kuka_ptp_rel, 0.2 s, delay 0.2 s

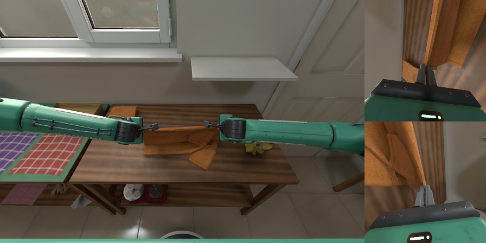R joints 78 47 -99 119 -152 70 -3, 620 -186 157, 71 1 -71, 71 0 71, 3. L joints 98 43 -124 121 30 -63 12, 606 197 151, 69 0 -73, -73 0 -69, 4. Torso joints 647. Base. Head 0 45. Camera 138 0 681, 70 0 -71, 0 -100 0

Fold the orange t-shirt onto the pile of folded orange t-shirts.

R: PTP_REL {A1 -0.96, A2 0.87, A3 -0.26, A4 2.47, A5 -2.02, A6 1.27, A7 1.26}
R: GRIP(0.0)
L: PTP_REL {A1 -0.84, A2 0.72, A3 -0.09, A4 2.36, A5 -1.86, A6 -1.91, A7 1.21}
L: GRIP(6.7)
